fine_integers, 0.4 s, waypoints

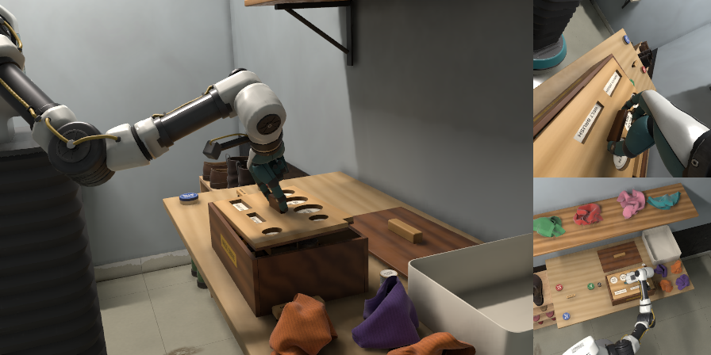R 523 -409 146, 33 -7 -94, 2 100 -6, 43, tips 16 8 125, 16 86 126, 6 45 63, -10 43 56, -22 42 51. Base. Camera 179 -1340 476, 32 91 -27, 94 -35 -6
52271,-40925,14636,171,28008,-937,4261,1561,793,12455,1575,8644,12557,633,4465,6299,-998,4339,5577,-2178,4160,5099,0,0,0

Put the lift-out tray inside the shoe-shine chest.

52352,-40661,13583,210,28008,-756,2701,1649,3784,12053,1721,5637,12151,633,4467,6353,-1010,4367,5556,-2115,4062,5164,-21,-2,-8
